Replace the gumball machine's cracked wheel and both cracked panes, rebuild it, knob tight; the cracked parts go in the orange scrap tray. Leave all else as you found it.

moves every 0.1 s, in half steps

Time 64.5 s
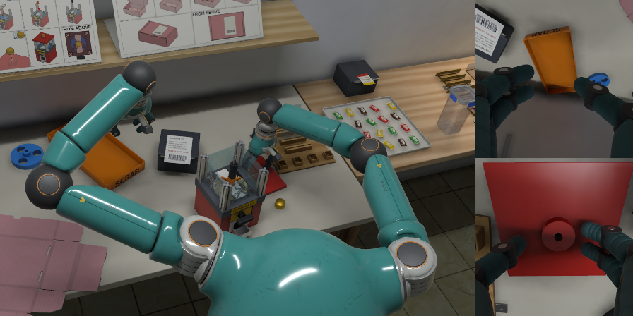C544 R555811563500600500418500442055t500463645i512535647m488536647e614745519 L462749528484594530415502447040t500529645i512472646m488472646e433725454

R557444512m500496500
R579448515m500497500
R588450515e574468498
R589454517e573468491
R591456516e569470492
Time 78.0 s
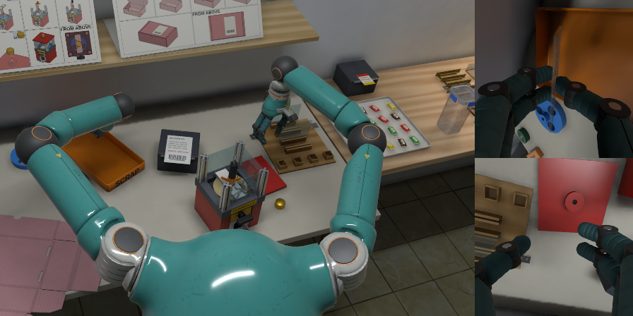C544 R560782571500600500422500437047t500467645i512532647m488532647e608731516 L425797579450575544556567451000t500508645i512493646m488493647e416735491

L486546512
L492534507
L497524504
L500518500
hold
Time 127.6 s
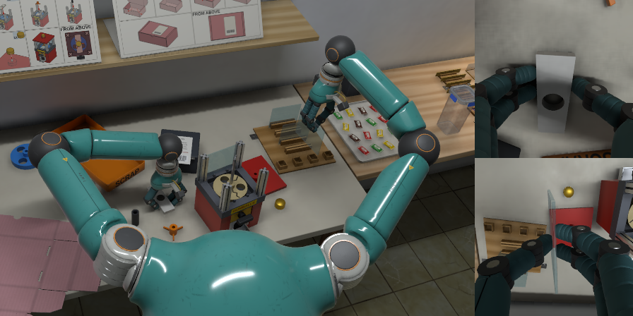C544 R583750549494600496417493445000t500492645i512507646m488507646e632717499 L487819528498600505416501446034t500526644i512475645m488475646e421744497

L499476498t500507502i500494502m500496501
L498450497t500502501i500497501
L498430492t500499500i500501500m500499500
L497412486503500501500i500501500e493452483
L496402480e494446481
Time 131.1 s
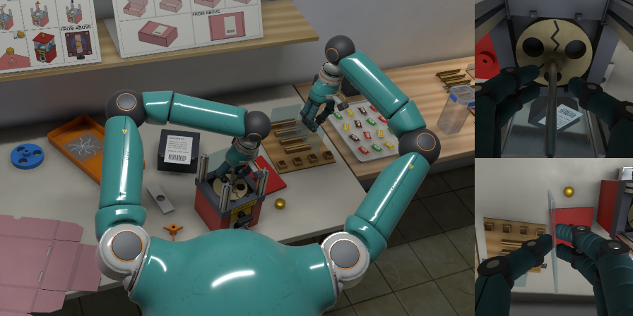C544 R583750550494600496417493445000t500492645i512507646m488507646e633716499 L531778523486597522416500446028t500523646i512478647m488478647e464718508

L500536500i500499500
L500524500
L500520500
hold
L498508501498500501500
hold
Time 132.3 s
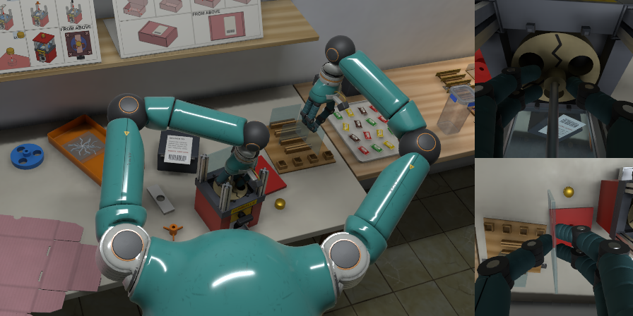C544 R583750549494600496417493445000t500492645i512507646m488507646e633716499 L532786523487597523416501446022t500520645i512479647m488482647e464720510

Li500505500m500506500
L497508502t500501500i500505500m500506500
Li500505500m500506500
Lm500503500
Li500504500m500500499
Li500504500
Li500499500m500502499
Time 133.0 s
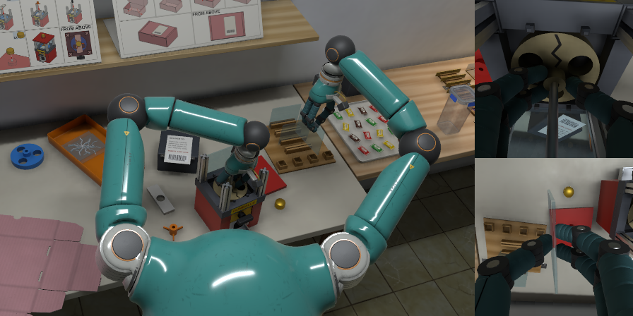C544 R583750549494600496417493445000t500492645i512507646m488507646e633716499 L532786523487597522416501446016t500520645i512486646m488488647e465721510

Lt500495498i500503499m500507498
Lt500490497i500506498m500510497
Lt500487496i500510497m500512496
Lt500488496
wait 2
L497498502
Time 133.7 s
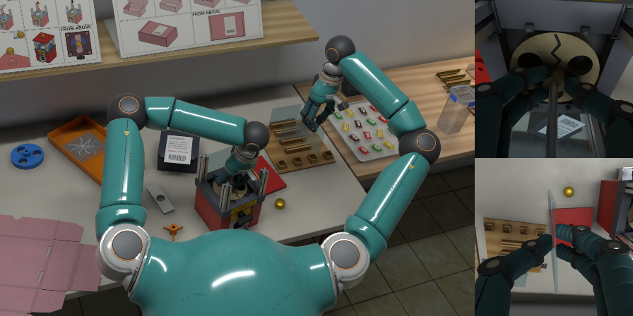C544 R583750549494600496417493445000t500492645i512507646m488507646e633716499 L531786523486597522416501446012t500518645i512486646m488490647e465721510

L497488502
L498474501
L498460501e499474489
L497446499
L497436499
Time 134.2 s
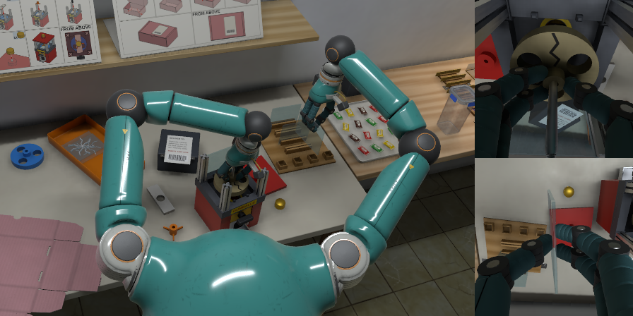C544 R584750550494600496417493445000t500492645i512507646m488507646e633716499 L531776523486597522416500446012t500517645i512486646m488490647e464716508

L497430499i500511496
L497428499
L497428499
L497430499
L497430499e505466481
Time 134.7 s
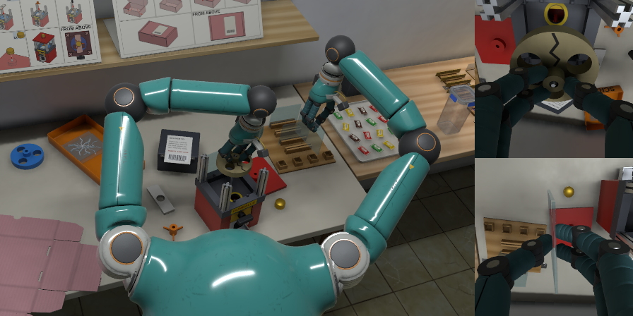C544 R584750550494600496417493445000t500492645i512507646m488507646e633716499 L531758523486597522416500446012t500517645i512486646m488490647e464709504

L494430501e503466480
L472440511e482478485
L445456524e458490487
L424480536t500493497i500507497m500507497
L410502543t500491497i500508497m500508497
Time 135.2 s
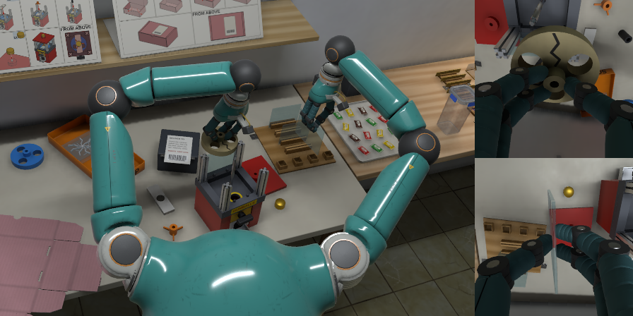C544 R583750550494600496417493445000t500492645i512507646m488507646e633716499 L518747529486597522416500446012t500518645i512487646m488490647e456704500

L406520545t500490496i500509496m500509496
L405530544t500488495i500510496m500510496
L408538540e424528483
L410544539
L411548538t500488496
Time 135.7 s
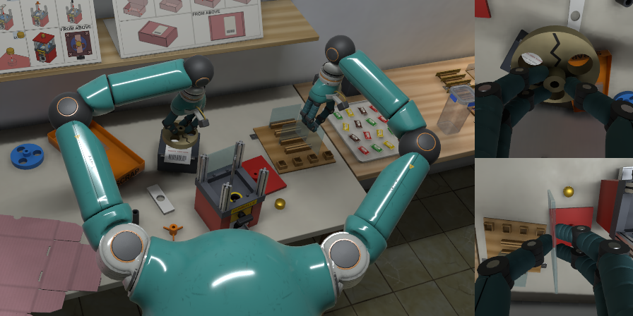C544 R583750550494600496417493445000t500492645i512507646m488507646e633716499 L492756541486597522416500446012t500518645i512487646m488491646e435713497

L413554537
L417556537
L416558535
L418562534502500499500e454530475
L420564533e458526473
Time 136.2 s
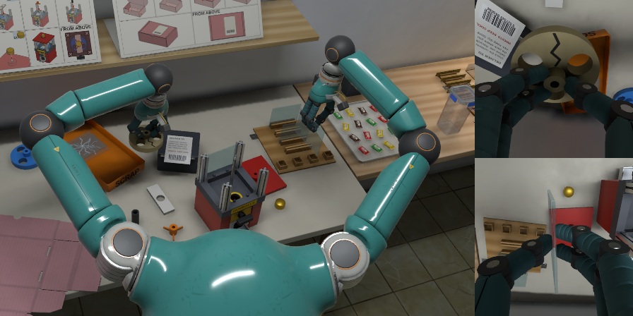C544 R583750550494600496417493445000t500492645i512507646m488507646e633716499 L472771550487597522416501446012t500518645i512487646m488491646e421723491

L421566530
L421568530
L423568531
L427570529
L437572526
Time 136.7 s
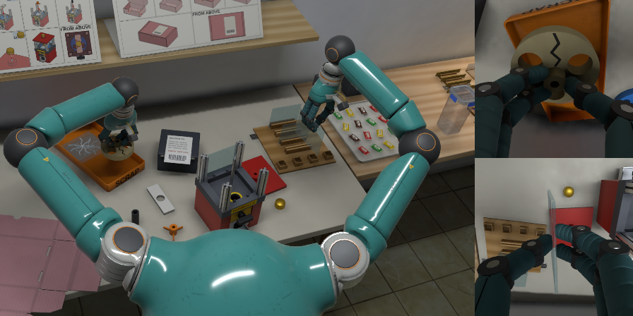C544 R583750550494600496417493445000t500492645i512507646m488507646e633716499 L448792559487597522416501446012t500518645i512487646m488491646e412732486

L447572520
L468574513
L489572504e501518506
L498556501e500516504
L502540499e499516503
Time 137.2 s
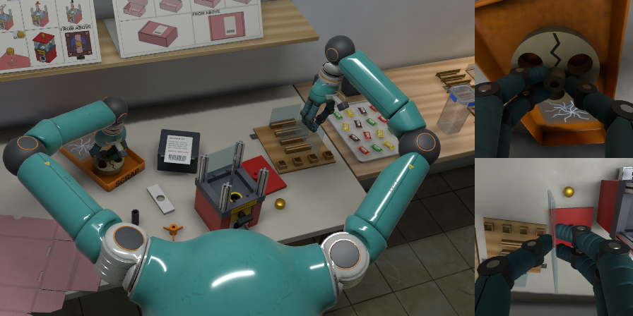C544 R583750550494600496417493445000t500492645i512507646m488507646e633716499 L443810561487597522416501446012t500518645i512487646m488491646e411738486

L502528499e503508505
L500518500e502504503
L500508500t500488495m500508497
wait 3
L500504500t500494498i500505498m500504498
Lt500501500i500501500m500501500
Lt500502500i500498500m500498500
Lt500503500i500497500m500497500
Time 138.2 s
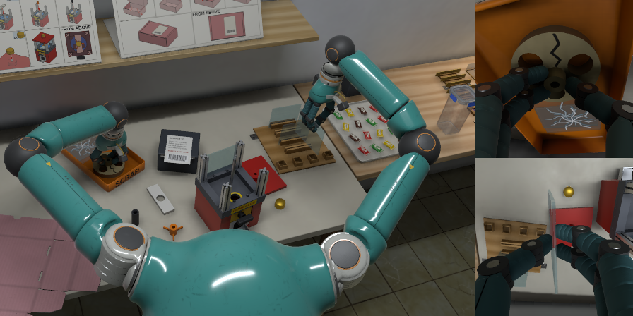C544 R583750550494600496417493445000t500492645i512507646m488507646e633716499 L443813561487597523416501446014t500519645i512486646m488489647e411740486

Lt500503500i500496500m500496500
Lt500507500i500492500m500489499
Lt500508501i500491501m500488500
L499500498t500510501i500489501
L497490499t500509501i500491501
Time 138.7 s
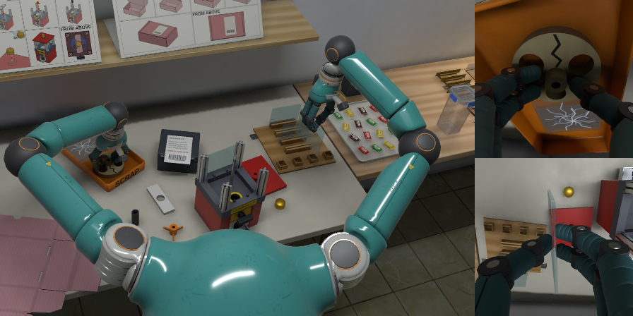C544 R583750550494600496417493445000t500492645i512507646m488507646e633716499 L443813561487597522416501446028t500524645i512479646m488479646e411740486

L498476501t500507501i500494501
L501460502t500499500i500500501
L488454500503498501500t500495500i500502500
L459456500505494502500t500494500i500503500
L432466501508490502500
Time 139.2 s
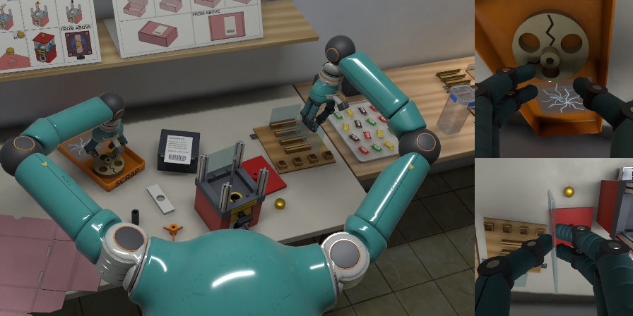C544 R584750550494600496417493445000t500492645i512507646m488507646e633716499 L439804561486596524417502444035t500527646i512474647m488476647e409737483

L413482500508486502500
L406496500511486503500
L404502501511486503500
L403504499511484503500e481496465
L403508499511484503500e484492468
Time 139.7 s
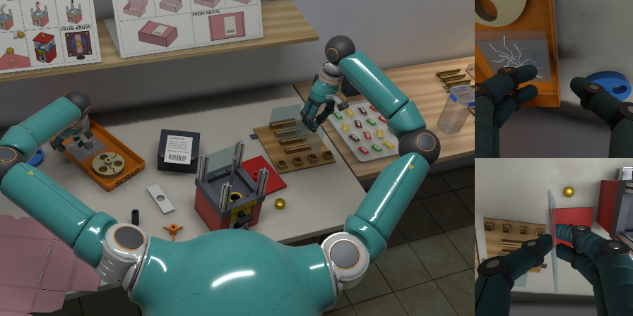C544 R583750550494600496417493445000t500492645i512507646m488507646e633716499 L413802562480593530425506434033t500526646i512475647m488476647e402736473

L404508501512486505500e484502472
L404508501512486505500e486506476
L408510499511486503500e488506479
L415510499510486501500e492506486
L432508501508490502500e495504487
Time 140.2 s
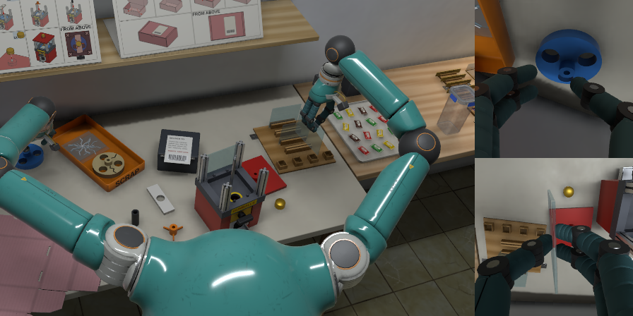C544 R583750550494600496417493445000t500492645i512507646m488507646e633716499 L388804562473589537435511425033t500526646i512475647m488476647e399737467

L454504500506494503500e496504493
L475502500504496503500e498502497
L488502500e499502498
Le500500500
hold
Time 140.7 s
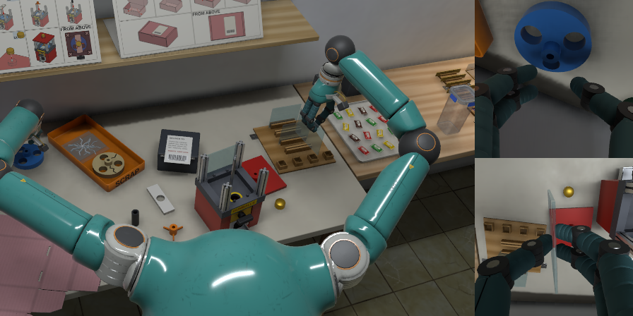C544 R583750550494600496417493445000t500492645i512507646m488507646e633716499 L381805562470587538437512423033t500526646i512475647m488476647e399738466

hold
hold
hold
L503500501
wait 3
L500508504495502498500
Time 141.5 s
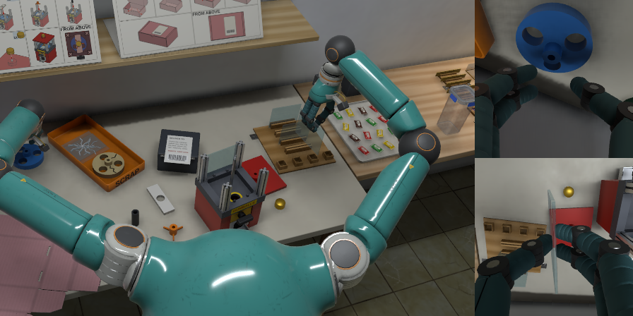C544 R583750550494600496417493445000t500492645i512507646m488507646e633716499 L381805562470587538437512423033t500526646i512475647m488476647e399738466

L503516510488504495500
L504524511479504491500
L503528510474502490500
L501526506475500491500
L500522504480500493500
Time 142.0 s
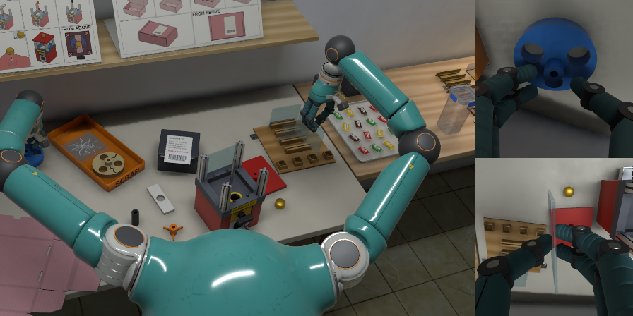C544 R583750550494600496417493445000t500492645i512507646m488507646e633716499 L382812564478595522436502423033t500526646i512475647m488476647e404742478

L499518503488500495500
L500516500
hold
hold
hold
Lt500496500i500504500m500505500
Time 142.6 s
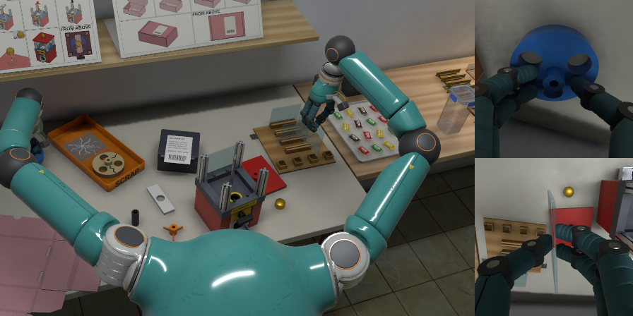C544 R583750550494600496417493445000t500492645i512507646m488507646e633716499 L382814564480597517436500423033t500526646i512476646m488476647e406744481

Lt500495500i500505500
Lt500495500m500505500
Lt500495500i500505500m500505500
Lt500495500i500505500m500505500
Lt500495500m500505500
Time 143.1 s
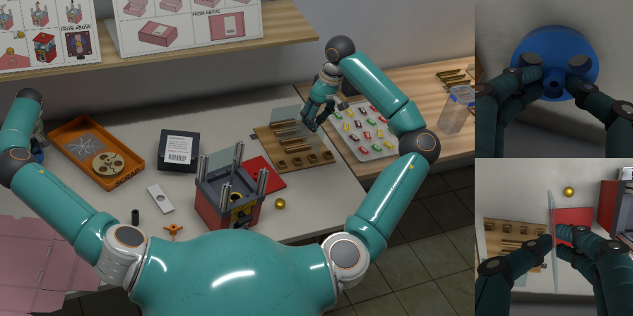C544 R583750550494600496417493445000t500492645i512507646m488507646e633716499 L382814564480597517436500423021t500520646i512480646m488482647e406744481

Lt500500499i500504500m500505500
Lt500501500i500504501m500505500
Li500504501m500505500
Li500505500m500506500
Li500506500m500506500
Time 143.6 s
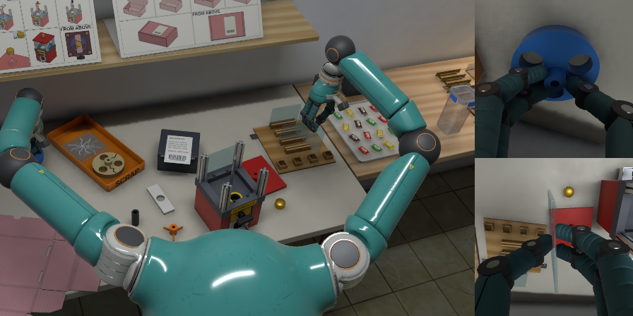C544 R584750550494600496417493445000t500492645i512507646m488507646e633716499 L382814564480597517436500423016t500520646i512486647m488489647e406744481

Li500506499m500501499
Lt500493498i500503499m500503498
Lt500487496i500505498m500506497
Lt500483493i500508496m500509496
L500504500t500485494
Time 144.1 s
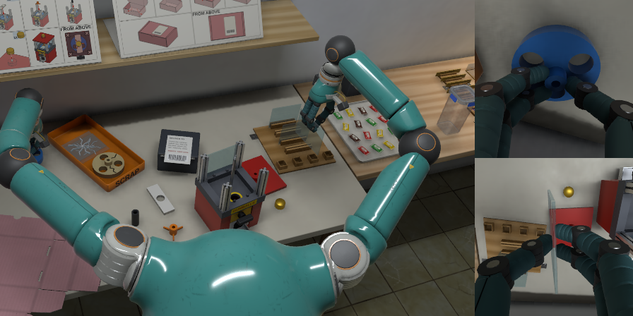C544 R583750550494600496417493445000t500492645i512507646m488507646e633716499 L382814564480597517436500423012t500519646i512487647m488491646e406744481

Li500510496m500510496
Li500511496
hold
L500500500
L500492500505500502500
L500478500512500505500t500488496i500509497m500507497
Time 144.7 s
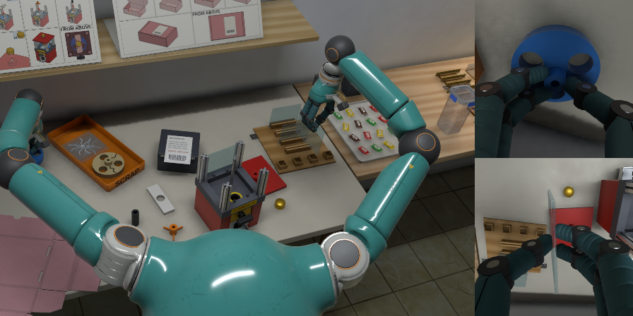C544 R583750550494600496417493445000t500492645i512507646m488507646e633716499 L382814564480596518436501423011t500518645i512487646m488492646e406744480

L503466496521500509500t500490497i500508498m500505498
L515460494524502510500
L539458488515502506500t500490496i500509497m500506498
L564454483503504501500t500489496i500510496m500508497e493468474
L580450479497506499500t500487495i500511495m500509496
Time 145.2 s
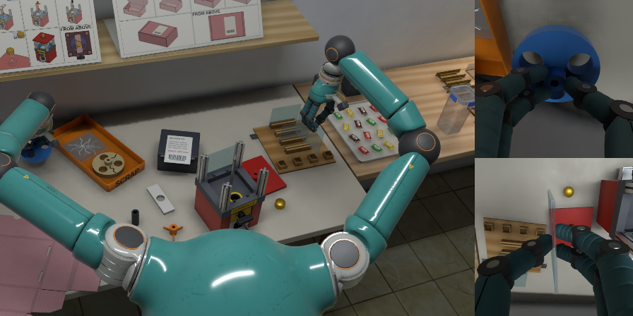C544 R583750550494600496417493445000t500492645i512507646m488507646e633716499 L392802561475592531434507426012t500518646i512487647m488491647e400737469

L588448476497506499500i500512495m500510496
L591448474497504499500
L591448474496504497500
L591448474496506497500
L592450476496506497500
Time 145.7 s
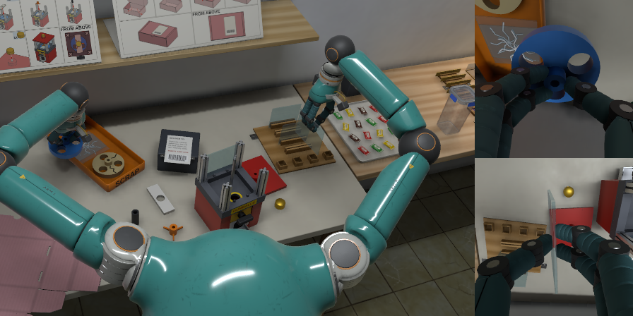C544 R583750550494600496417493445000t500492645i512507646m488507646e633716499 L417787554477593530430506429011t500518646i512487647m488492646e400732467

L594452475495506498500
L594452475495506498500e517480523
L594452475497506499500e521476525
L594452475497504499500
L594452475495504498500
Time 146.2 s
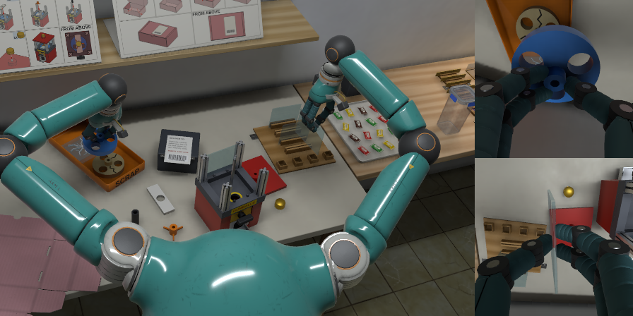C544 R583750550494600496417493445000t500492645i512507646m488507646e633716499 L443774547479594528427504432011t500518646i512487647m488492646e405727473

L594454475495506498500
L596456474497506499500
L596456474497506499500e539472538
L596458474496506497500e547468540
L598458475496506497500e553470542
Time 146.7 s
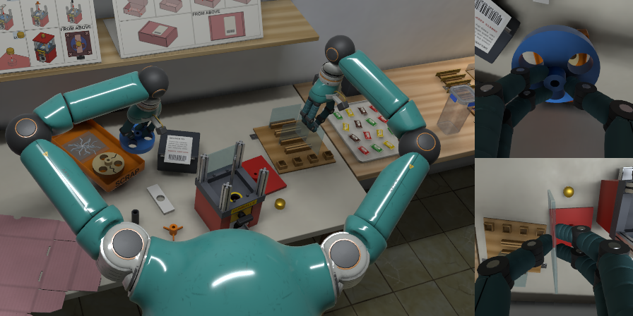C544 R583750550494600496417493445000t500492645i512507646m488507646e633716499 L469762540482595526423503436011t500518646i512487647m488492646e416720484

L598460475497506499500m500508497e558472543
L597462473497504499500e564470540
L597466473496504497500e569470537
L599468472495506498500e574470534
L602470473497506499500
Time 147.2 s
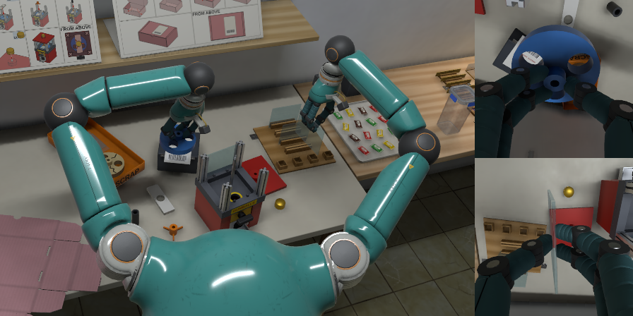C544 R583750550495600496417493445000t500492645i512507646m488507646e633716499 L497752532483596524420501440011t500518646i512487647m488492647e434712495

L602474473497506499500
L602480473497506499500
L602484473497506499500
L597492473496506497500e582480512
L586498477
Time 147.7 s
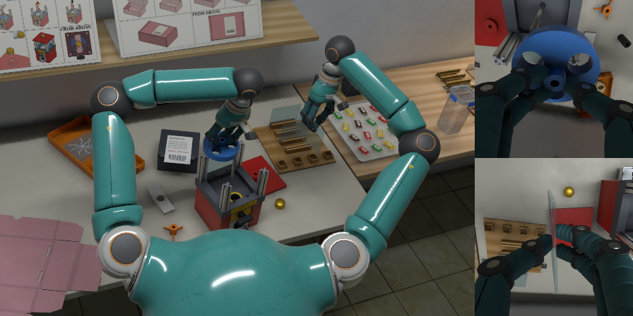C544 R583750550494600496417493445000t500492645i512507646m488507646e633716499 L522749525485596522417500444011t500518646i512487647m488492647e457706501

L562500484499504498500
L538500490
L518500495
hold
hold
hold
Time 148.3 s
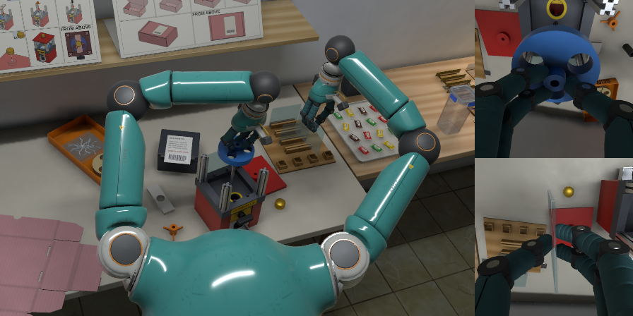C544 R583750550494600496417493445000t500492645i512507646m488507646e633716499 L531749523486597522416500446011t500518646i512487647m488492647e466705502

hold
L500502500499500498500
Rm500487494 L501506502498500497500
L499508503497500495500
L499508503499500494500
hold
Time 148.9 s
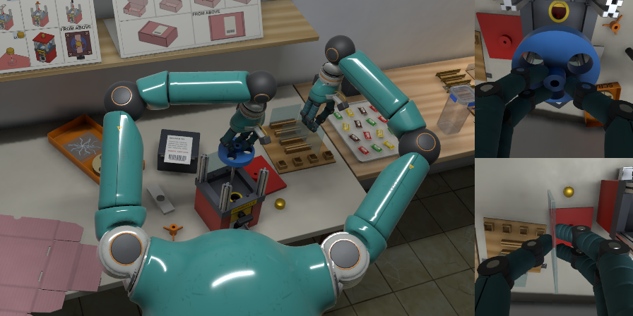C544 R583750550494600496417493445000t500492645i512507646m488507646e633716499 L532750523489597521416502446011t500518646i512487647m488492647e464706503

hold
hold
L500500500
L500504500
L500506500
L500508500
